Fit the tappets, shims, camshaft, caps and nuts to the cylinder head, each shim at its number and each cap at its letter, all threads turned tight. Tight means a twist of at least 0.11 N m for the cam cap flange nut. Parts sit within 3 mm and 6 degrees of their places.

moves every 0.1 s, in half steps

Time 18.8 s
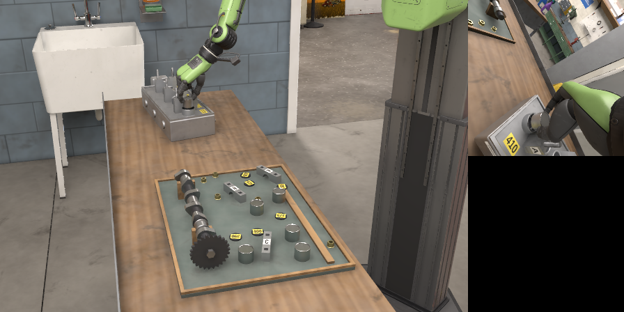C526 R460644659479594528421500439016t515526624i515568625m506545563r490543556e516537693

hold
R503500500500502500500
R502502501500508500500
R500504500503514500500
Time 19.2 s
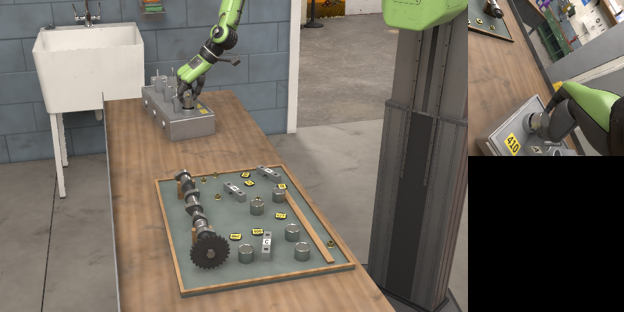C526 R460644660479594528419500441016t515526624i515568625m506545563r490543556e515537692

R500504497
R501502496500504500500
hold
hold
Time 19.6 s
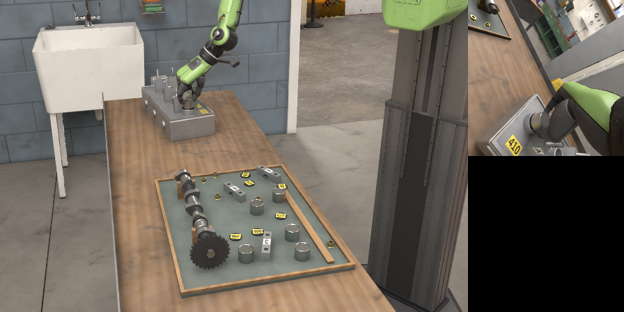C526 R460644659481594529417500445016t515526624i515568625m506545563r490543556e513535687

hold
hold
hold
hold
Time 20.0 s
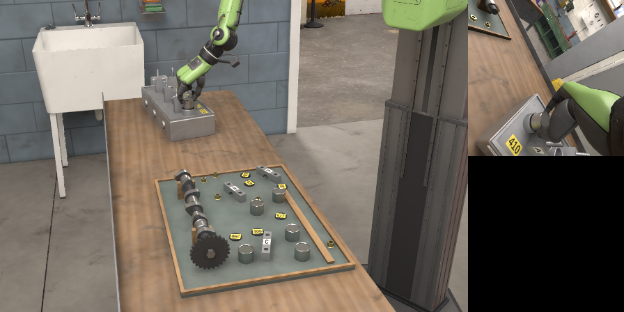C526 R460645659481594529417500445016t515526624i515568625m506545563r490543556e513535688

R500504500e498504499
R500506500e498506499
R500508500e498506499
R500506500e498506499
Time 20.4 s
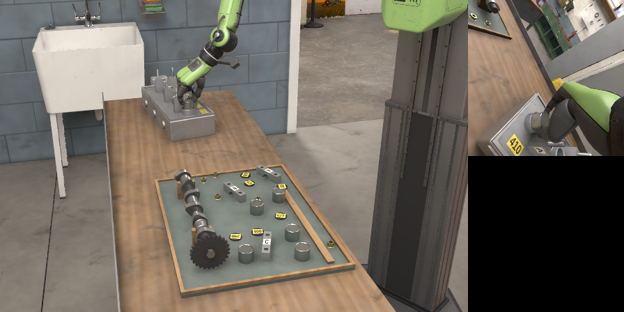C526 R460646659481594529417500445016t515526624i515568625m506545563r490543556e513536687

R500508500e500508500
R500508500e500510500
R500510500e498510499
R501508498e498508499
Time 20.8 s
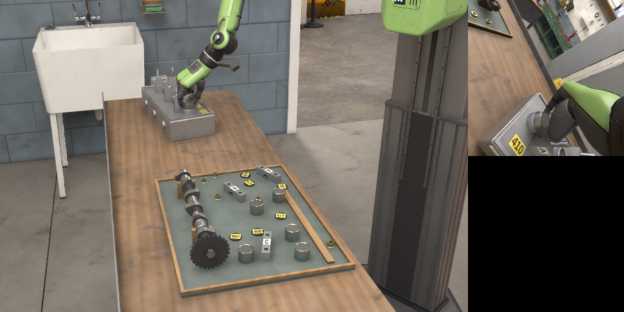C526 R460648659481594529417500445016t515526624i515568625m506545563r490543556e513538687

R501508498e498508499
R501506498e500506500
R500506500e500506500
hold
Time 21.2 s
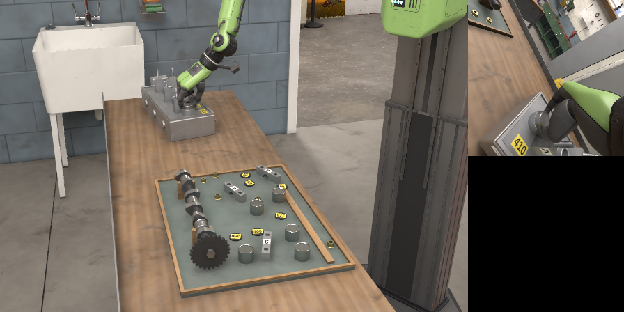C526 R460649659481594529417500445016t515526624i515568625m506545563r490543556e513540687

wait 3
Rt500509498i501491498
Rt500501500i500499500
Rt500499500i500501500
Rt500497500i500503500
Rt500496500i500503500
Ri500503500
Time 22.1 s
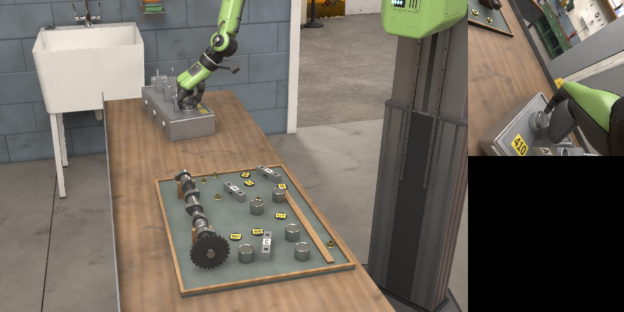C526 R460649659481594529417500445020t515523624i515571625m506545563r490543556e513540687

Rm500499503r500499502
Rt500498500m500500506r500499505
Rt500499500i500501500m500500507r500497506
Rm500500506r500498506
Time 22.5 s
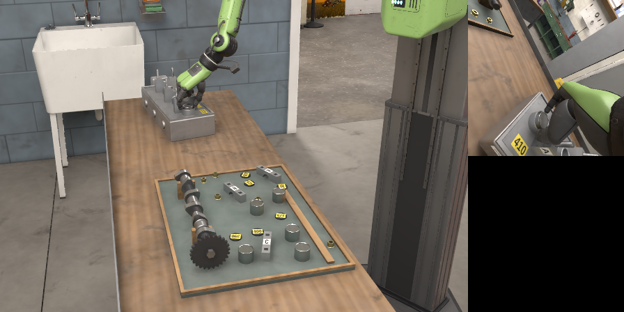C526 R460649659481594529417500445023t515520624i515573625m506544567r490542559e513540687

Rm500500505r500499505
Rm500499504
Rm500500503
Rr500500501
hold
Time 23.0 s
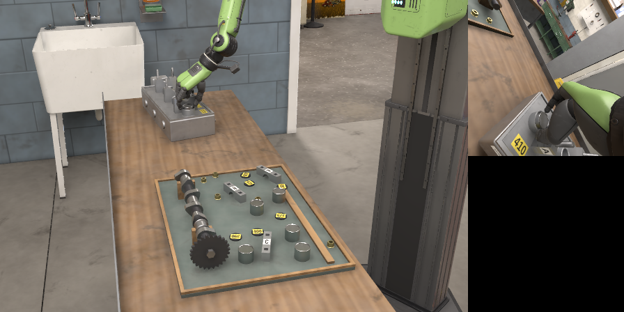C526 R460649659481594529417500445024t515520624i515574625m506544574r490540565e513540687

R502500501
hold
hold
hold
R500498500
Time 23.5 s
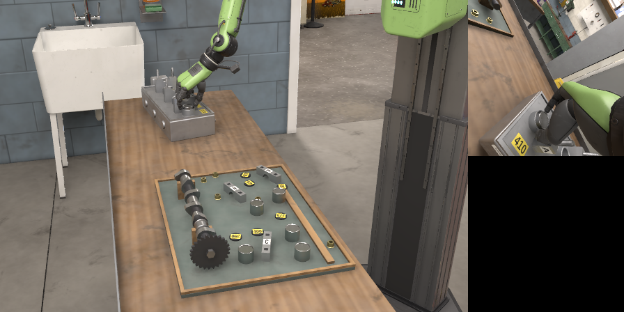C526 R460649660481594529417500445024t515520624i515574625m506544574r490540566e513540688

R500486500e498486499
R500468500e498468496
R501452498e503458505
R503444500e508460515
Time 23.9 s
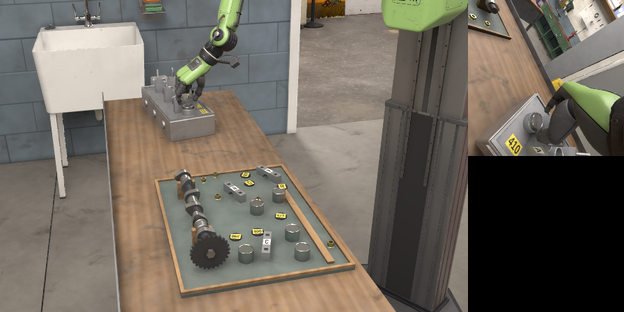C526 R460644659480594529417500445024t515520624i515574625m506544574r490540566e513535688

R503442500e508460515
R502446501e506458508
R502450501e500456500
R500458500e492450485
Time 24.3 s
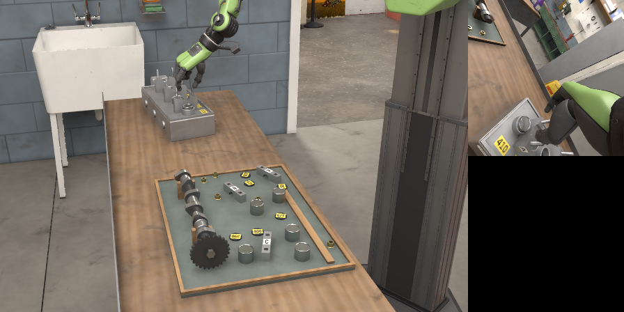C526 R460633659479594529417499444024t515520624i515574625m506544574r490540566e514525690

R500474500e489462482
hold
R500502500
hold
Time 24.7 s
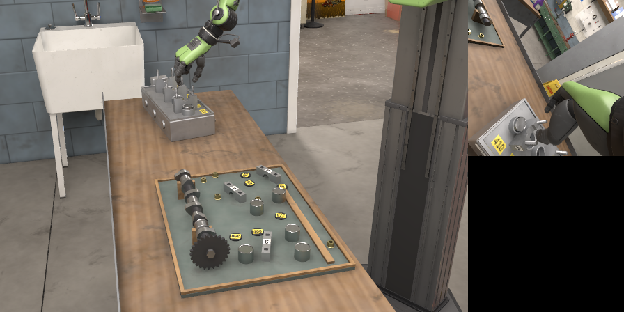C526 R460630660481594529417500445024t515520624i515574625m506544574r490540566e513520688

hold
hold
B500500503
B500500511
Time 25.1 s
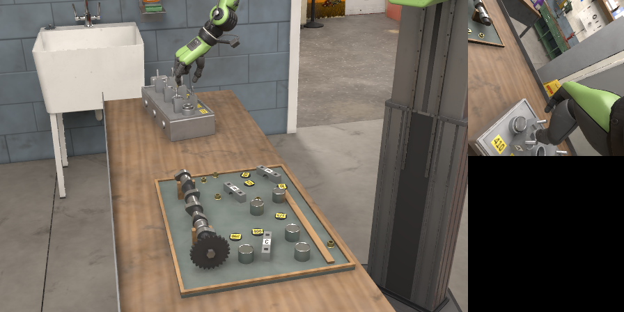C526 R460630660481594529417500445024t515520624i515574625m506544574r490540566e513521688

B501500523
R500500497 B502500536
R500500494 B502500546
B502500556
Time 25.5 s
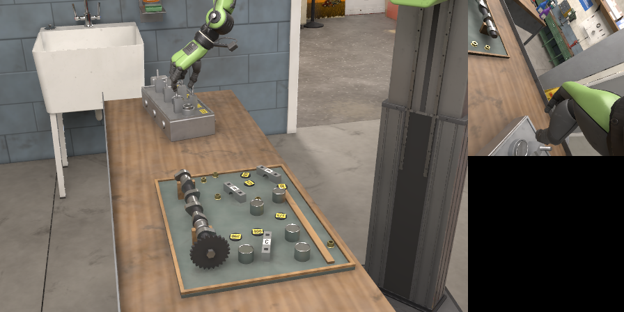C526 R457630643478594527422500437024t515520624i515574625m506544574r490540566e507520676

R501500496 B503500563
B503500570
B503500575
R500500497 B503500579
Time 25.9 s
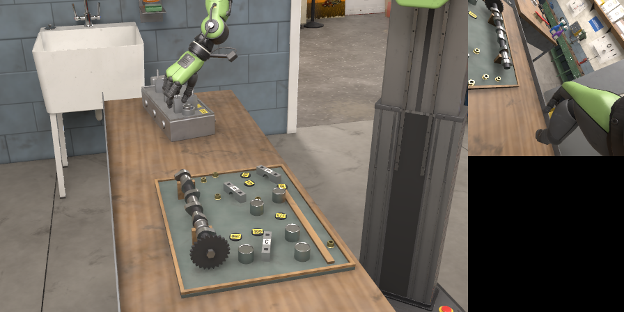C526 R457630607473594522436500423024t515520624i515574625m506544574r490540566e499520649

B504500580
B504500580
B504500578
B503500575
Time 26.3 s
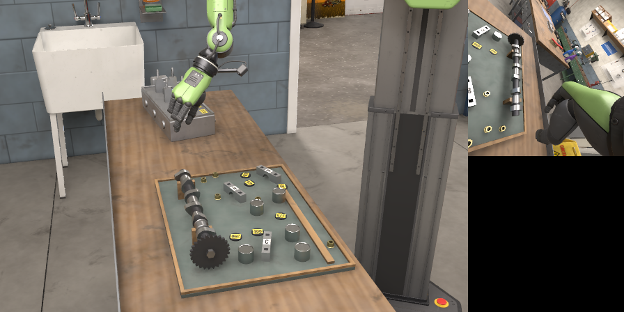C526 R465630566469594516456500410024t515520624i515574625m506544574r490540566e497520616

B503500569
B503500562
B503500554
B502500544
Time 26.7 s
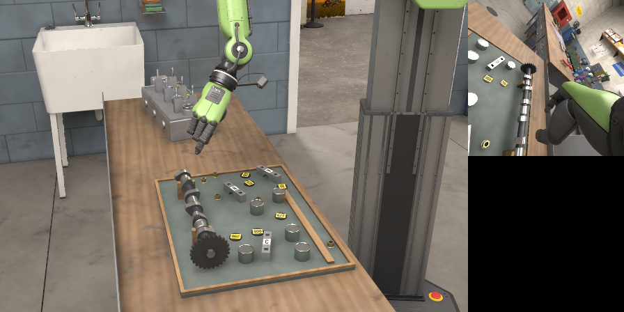C526 R479630535466594510474500404024t515520624i515574625m506544574r490540566e500520591

R500500503 B501500533
B501500522
R499498504 B501500510
R497500503
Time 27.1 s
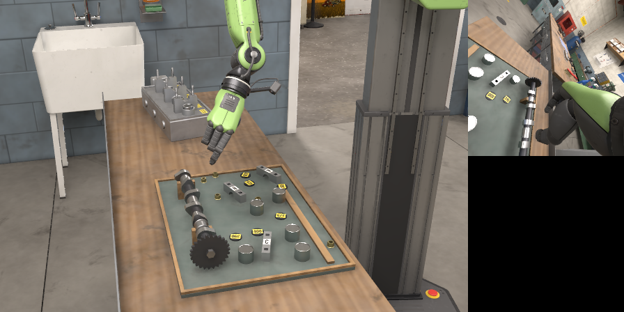C526 R486630525465594507481500402024t515520624i515574625m506544574r490540566e503520582

hold
hold
hold
hold
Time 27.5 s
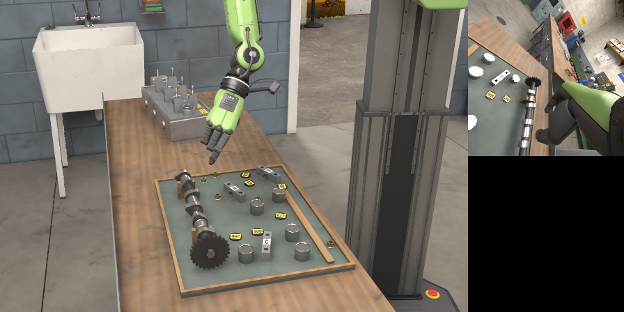C526 R485630525466594507481500402024t515520624i515574625m506544574r490540566e503520582

R520502507494510495500t500496500i500504500
R539504515489518488500
R550502519488522487500i500503500
R548498518488522487500
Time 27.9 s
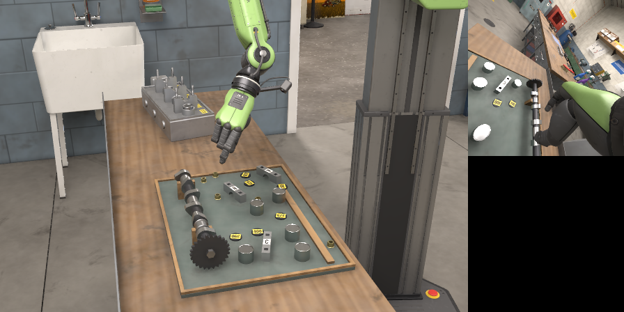C526 R493630528474596504468495405029t515517624i515577625m506544574r490540566e502522586

R549498516488522487500
R549496516488522487500
R549494513486522485500
R546492514486520485500
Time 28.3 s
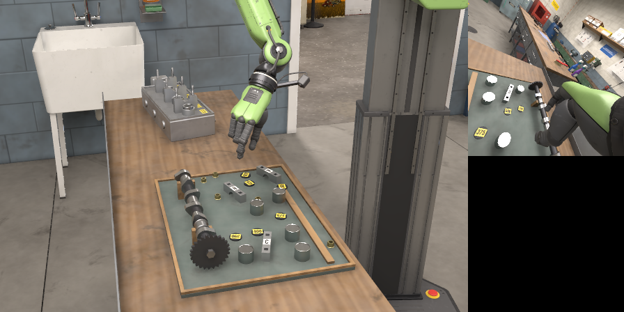C526 R504629531484599498453491412029t515516624i515577625m506544574r490540566e501524591

R539492513489516488500
R529492509494512492500
R516496503498508496500
hold
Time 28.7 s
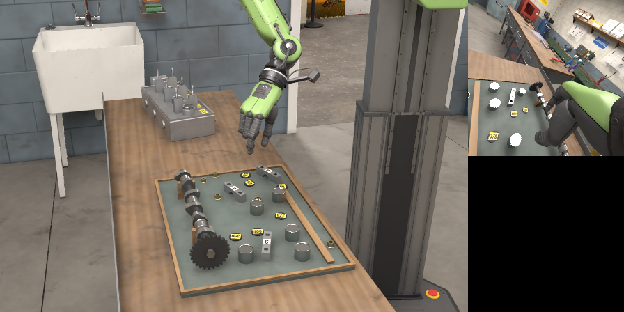C526 R509628533489599495446490417030t515516624i515577625m506544574r490540566e500525593

hold
hold
hold
R499508502e500514513
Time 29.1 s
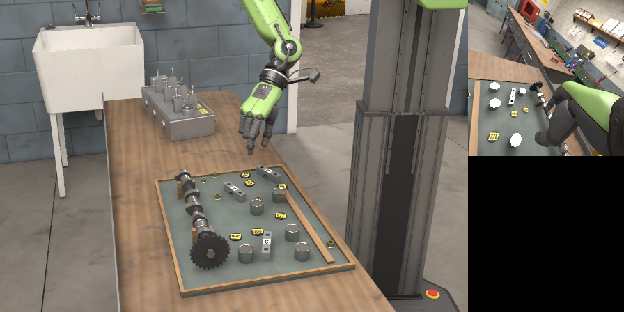C526 R509628533489599495445490417030t515516624i515577625m506544574r490540566e500525592

R500520500e500528513
R501536498500500500500e499536504
R501548498e501540493
R501558498e502534476
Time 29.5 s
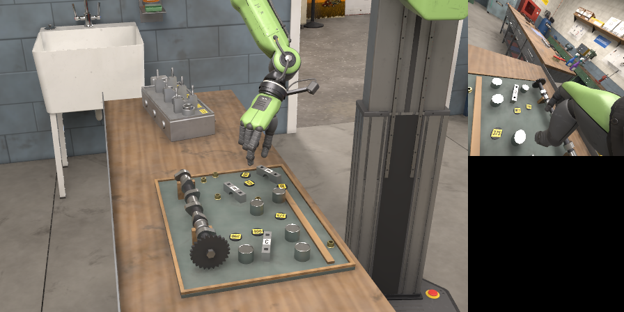C526 R509637533489599496445491417030t515516624i515577625m506544574r490540566e500532593

R501556498e503536481
R501552498e501542493
R501550498e500544500
R503552500e501542496
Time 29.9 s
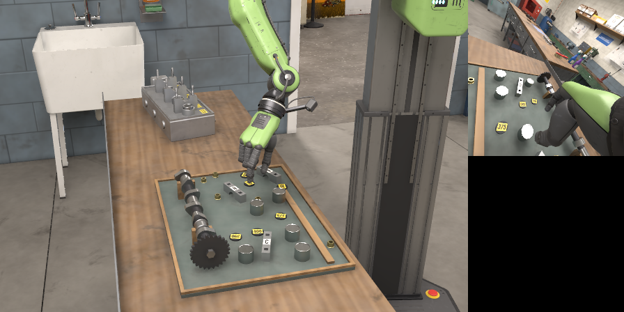C526 R509646533490599496445491417030t515516624i515577625m506544574r490540566e501541590

R503550500e501544496
R503548497e500546503
R503544497e497552516
R501536498e496558529
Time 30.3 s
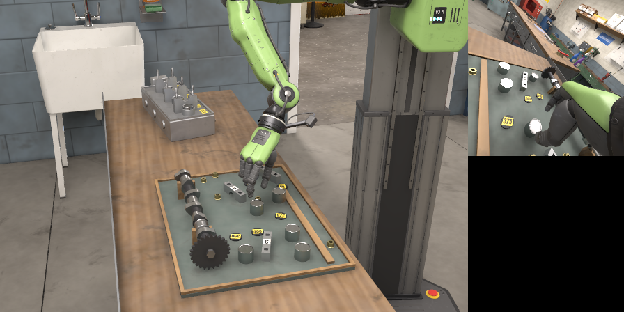C526 R509657532489599496446491417030t515516624i515577625m506544574r490540566e501551591

R502520501e497538521
hold
hold
hold
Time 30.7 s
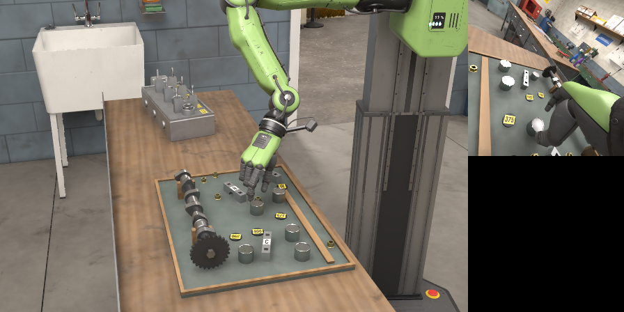C526 R509658533489599495446490417030t515516624i515577625m506544574r490540566e500556594

hold
R498502499501498498500
R498512499502492494500
R498522499506484490500
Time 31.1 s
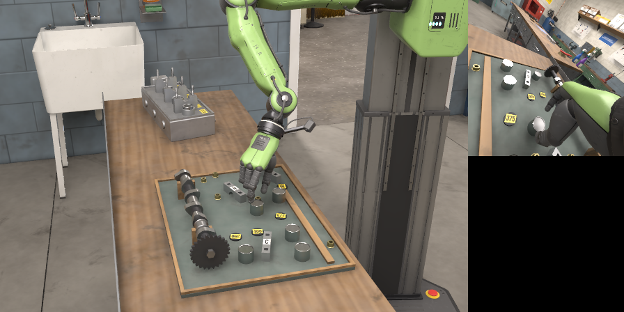C526 R509660532492600496449493415030t515516624i515577625m506544574r490540566e500556594

R497524500508478488500
R496522499508476491500
R498516499504478493500
R500512500501480496500
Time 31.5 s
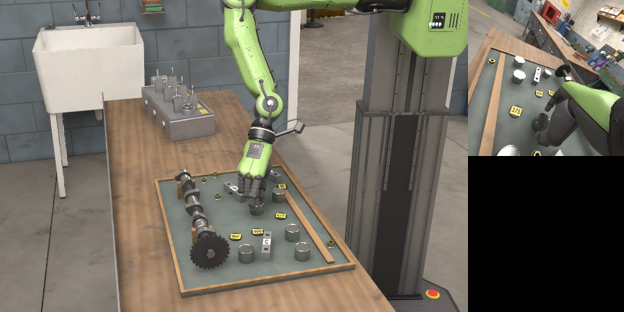C526 R509664532498600500462499408030t515516624i515577625m506544574r490540566e500557596

R500508500500482497500
R500506500500484497500
R500504500500490497500
hold
